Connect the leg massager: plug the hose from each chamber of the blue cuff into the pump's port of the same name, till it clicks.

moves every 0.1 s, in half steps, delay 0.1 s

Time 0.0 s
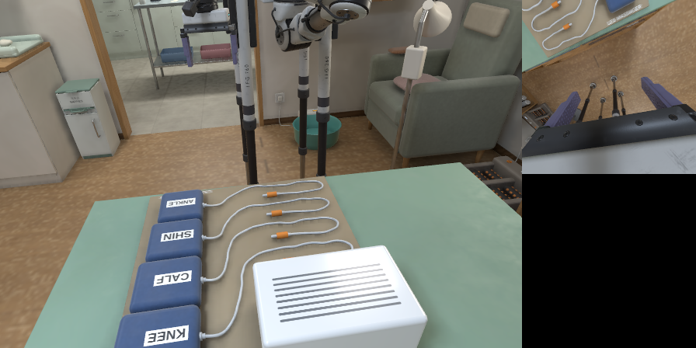C535 R463569480502600495400502505110e549530470

hold
B505499500
B517497500
B529494500
B533493500
B525495500
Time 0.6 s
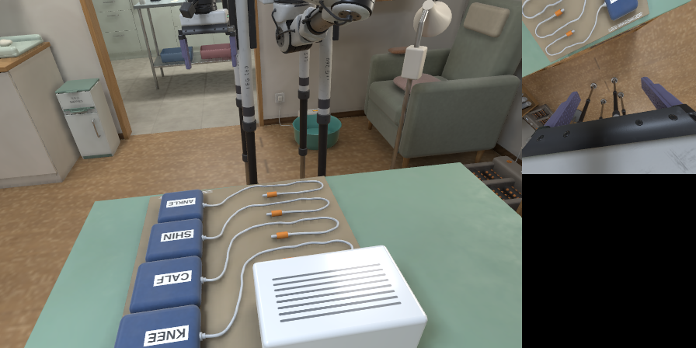C535 R463569472502600495400502505110e549530464

hold
hold
hold
hold
hold
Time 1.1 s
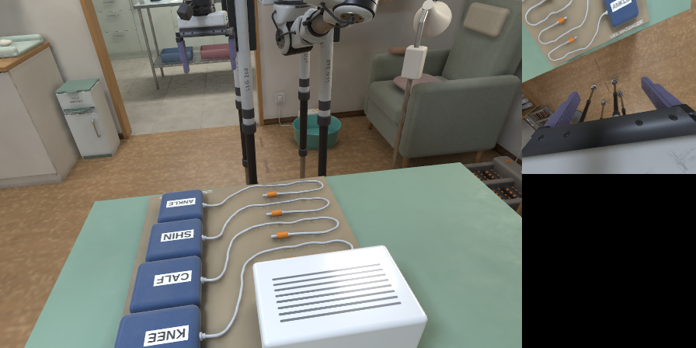C535 R463569468502600495400502505110e549530457

hold
hold
R516510477498510501500
R534522452494520500500
R547532434492528500500
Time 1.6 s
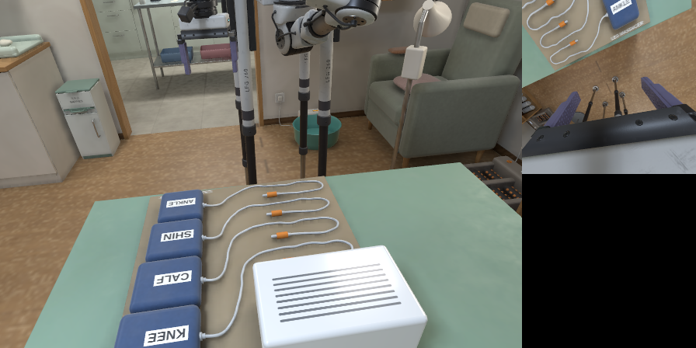C535 R465570464502600494401502510110e550532458

R553536426490534501486e568526519
R558538420488536501500e572524527
R558536420488536501474
R557536418488538503500
R555538419488538503478
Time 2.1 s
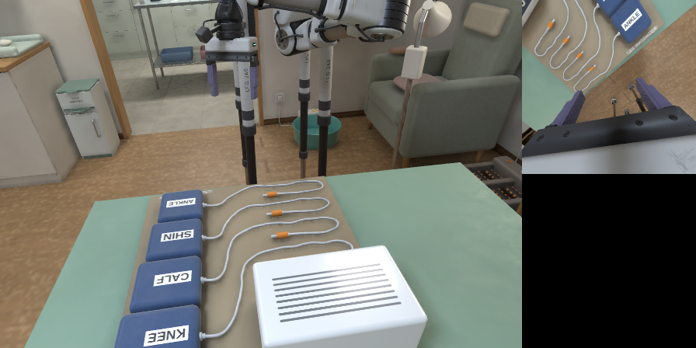C535 R480580444497599485409503541086e568541462

R556538421488536503500
R556536421488536503488
R556538421491536505500
R556538421491536505487
R556536421490536507500
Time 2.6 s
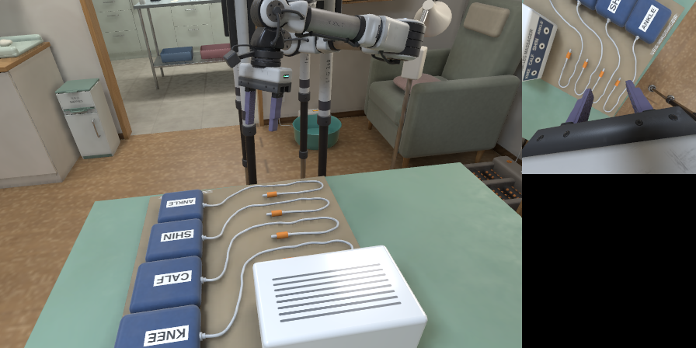C535 R495590423486597480428504569052e582557469

R555536423490536507488
R555538423492536507500
R552540422493536506491
R546544422494536508500
R540548424492538509500
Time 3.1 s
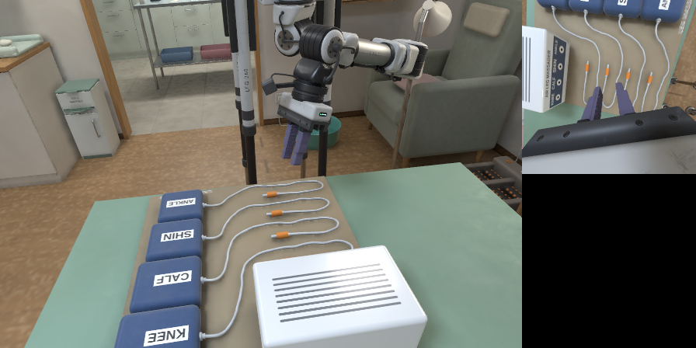C535 R509601402473594480454505589025e588570474

R532552424492536509500
R523554429494534508500
R512552440496530507500
R500544452498524507500
R492532467497516505500
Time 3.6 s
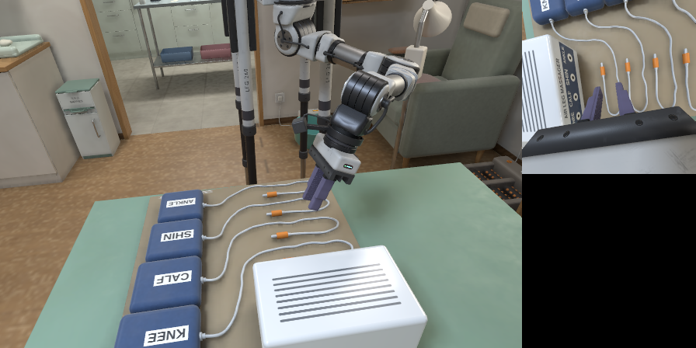C535 R516615384460591486483507598025e583579470

R492524479499508502500
R495514489
R496506495
hold
R499502498
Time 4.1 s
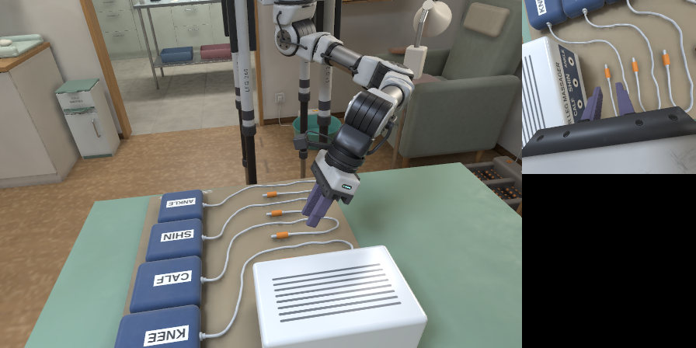C535 R515619380457590488488507599025e578582467

hold
hold
hold
R493518496
R485540492500502500500e483524492
R478554490
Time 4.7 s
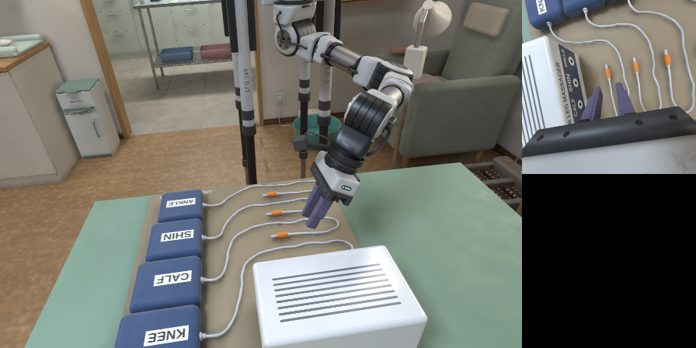C535 R514621379458590488488507599025e578582467

R478556488
R478556490
R478556490
R477552492
R479548494
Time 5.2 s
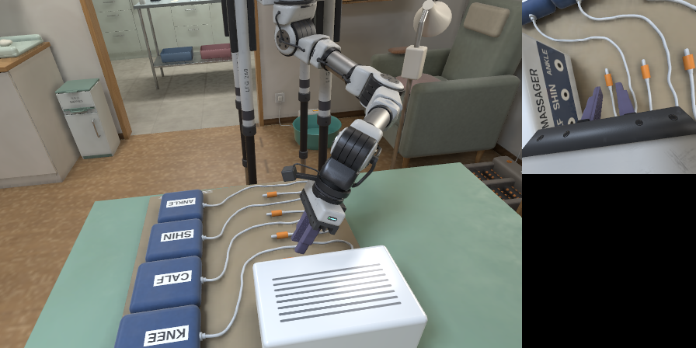C535 R508635376457590489489507599025e572589464

R482536495
R489524497
R496512499
hold
hold
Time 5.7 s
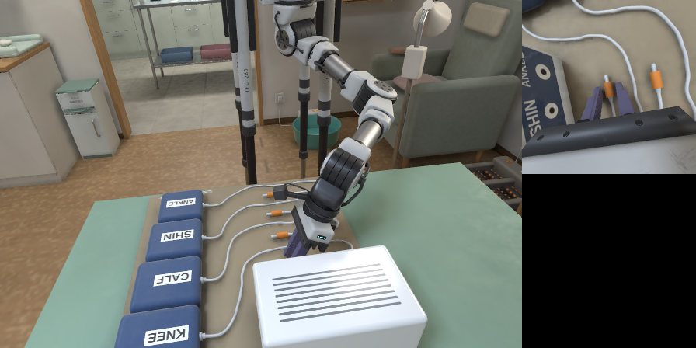C535 R504644375457590489489507599025e569593463

R500500500500500500475
hold
hold
hold
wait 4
R502486499500490500500
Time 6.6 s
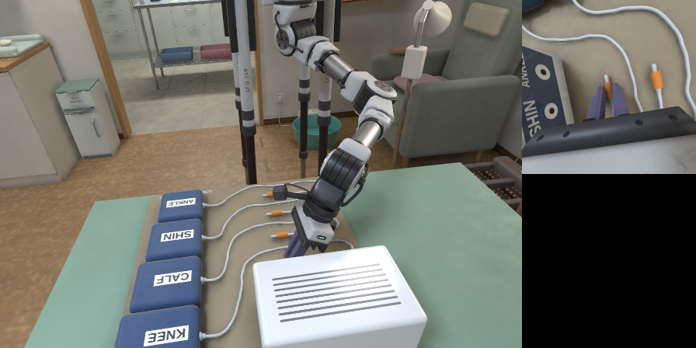C535 R504644375457590489489507599013e569593463

R506472500500478500500
R511468501502470499500
R513474502502466501500
R515476502502464501500
R518478499502462501500
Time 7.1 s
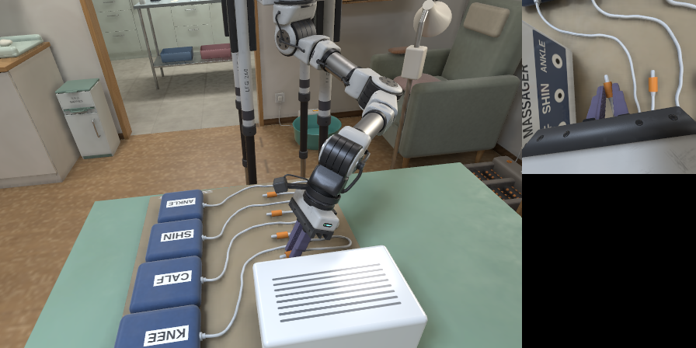C535 R506638375460590481469507595013e573591466

R520480498502462501500
R523482500502464501500
R527486500502464499500
R529490500500464500500e517502514
R529492500501462502500
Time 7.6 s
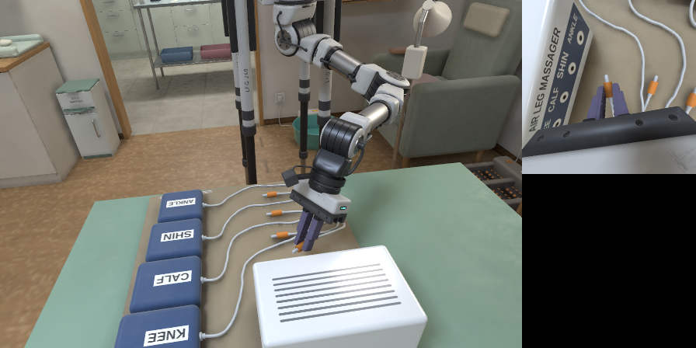C535 R512633375468590470439505579013e579589469

R531496499502462501500
R531498499502464501500
R530500497501464502500
R530500497501462502500
R533500499501462502500
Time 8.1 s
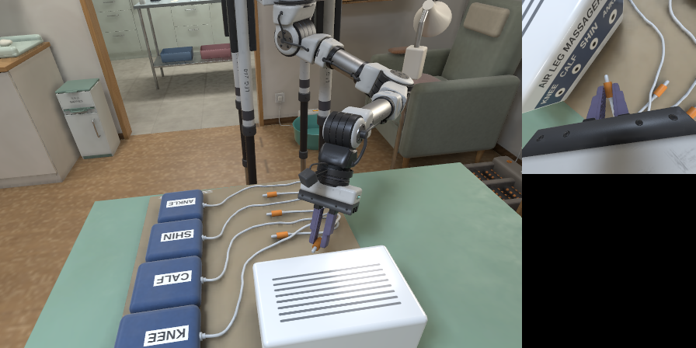C535 R520632375479590462415503553013e582589473

R533500499500464500500
R531502499502464499500
R531502499502462501500
R532502497501462502500
R532502495501464502500
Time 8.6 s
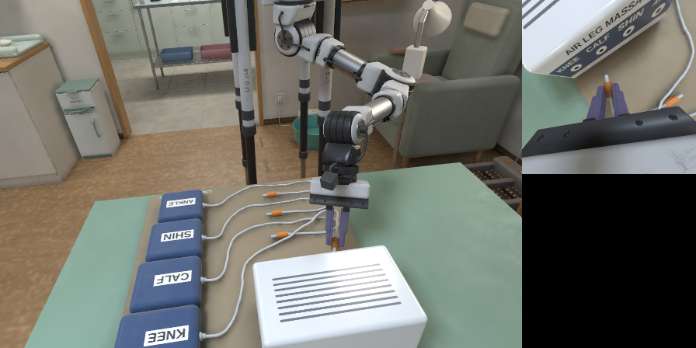C535 R529632375492590457402502521013e584589474

R529502492501464502500
R524504489501468502500
R519504486500474500500
R511502488500484500500
R503502491
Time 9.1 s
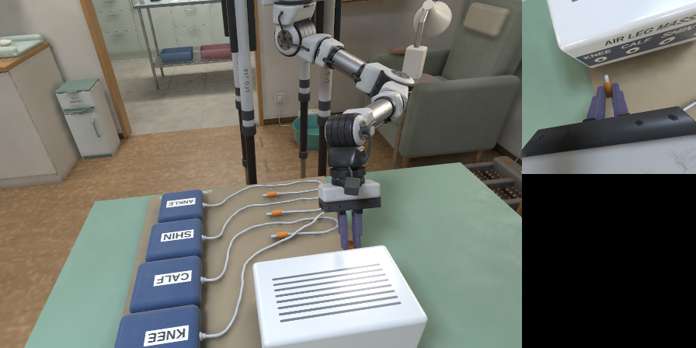C535 R536633372504590457400500491013e583590473

hold
R499500498
hold
hold
hold
R499500490
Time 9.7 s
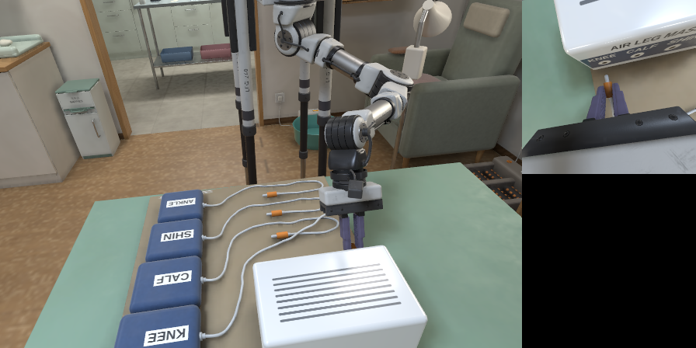C535 R536633371505590457401500488013e582589472

R500502479
R500502477
R502500479
R501498481
R503498482
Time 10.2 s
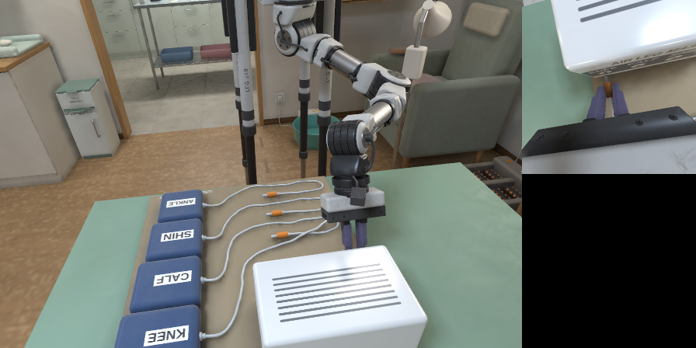C535 R536634366505590457401500488013e579588469

R501500489
R500500494
hold
hold
R501500489
R501500483
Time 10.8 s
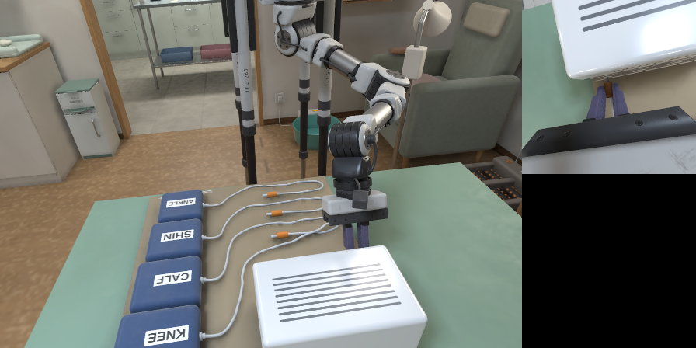C535 R537633364505590457401500488013e578588468

R501500483
R501502483
R501502483
hold
hold
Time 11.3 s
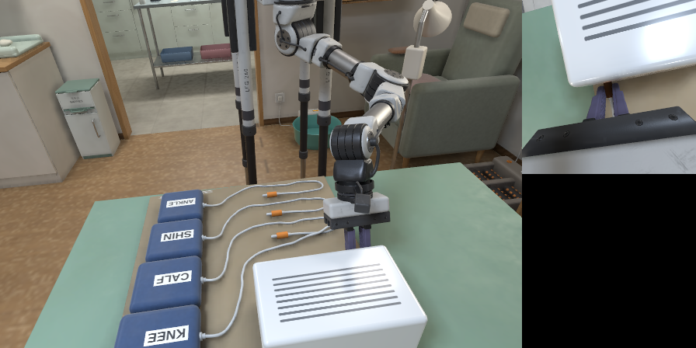C535 R537633362505591458401500488013e576587467

R499500498
R499500504
hold
R499500504
hold
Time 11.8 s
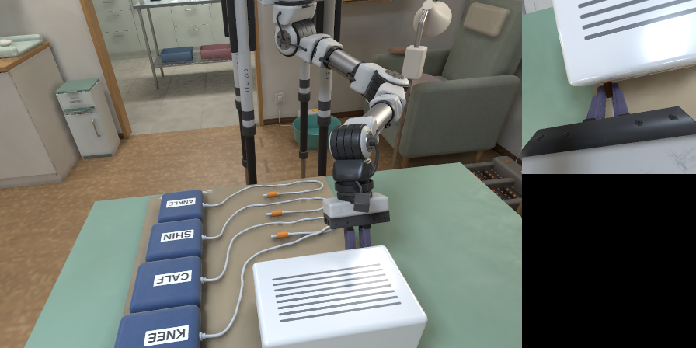C535 R537633362506590457401500488013e577587467

hold
R500500500500500500500
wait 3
R501500502500500500511
hold
hold
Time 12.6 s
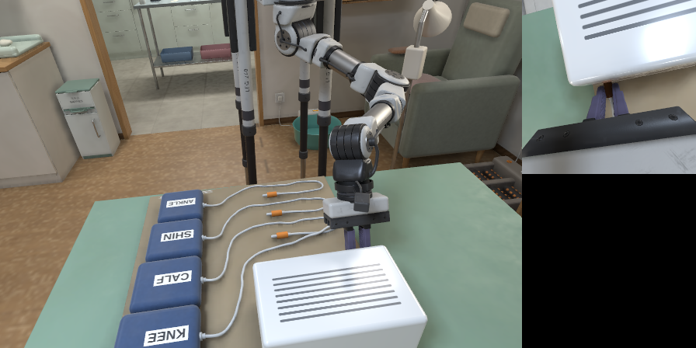C535 R537633362505590456401500488013e577587467

hold
hold
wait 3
R495488512502510499500
R493476525502520499500
R490472530500530500500
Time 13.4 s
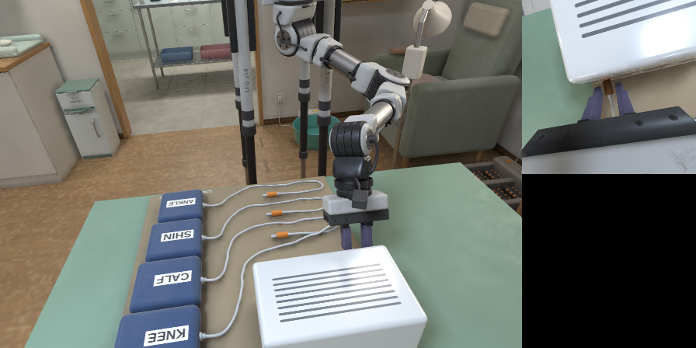C535 R536632364504590457400500493024e578587468

R486476529500536500500
R483482528499538498500
R481486527499536498500
R477492528502536499500
R477494528502538499500
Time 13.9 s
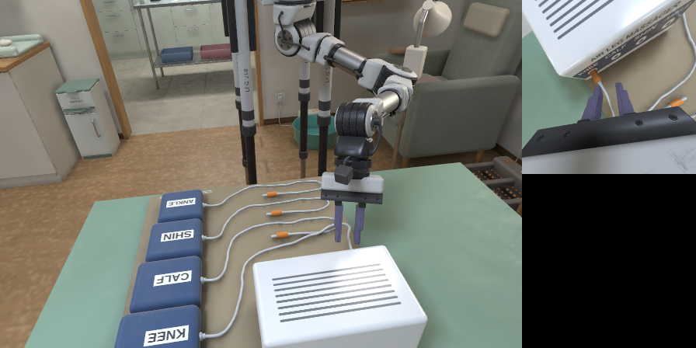C535 R532627372491590458403502525024e584586473

R475498528499538498500
R473502529499538498500
R472504527500538500500
R472506527500538500500
R472506527499538498500
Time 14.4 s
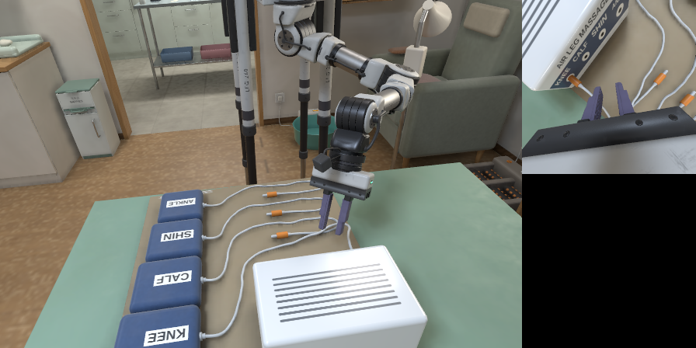C535 R525627379477590463418503557024e587587476

R472504527499536498500
R472504527499536498500
R473504529499538498500
R475504528500538500500
R475506528500538500500
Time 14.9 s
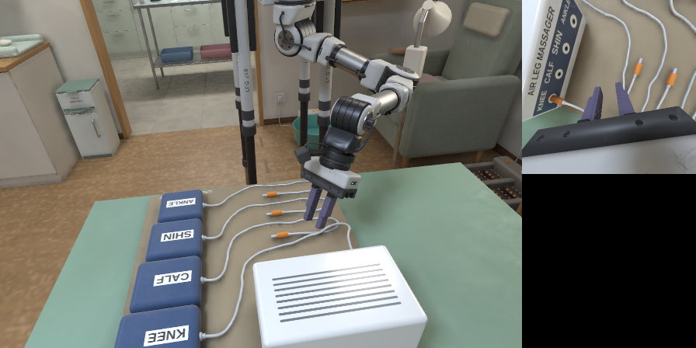C535 R517628387468591473443504582024e587588477

R474506526499538498500
R472508527499536498500
R472508527500536500500e490512495
R474512524500536500500
R477514519500532500500
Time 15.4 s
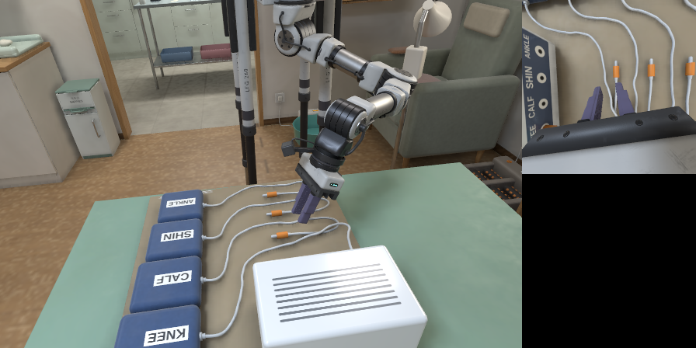C535 R511630394461591485474505596024e586590476

R481516512499524498500
R489512505499512498500
R496508501500504500500
R498504501
hold
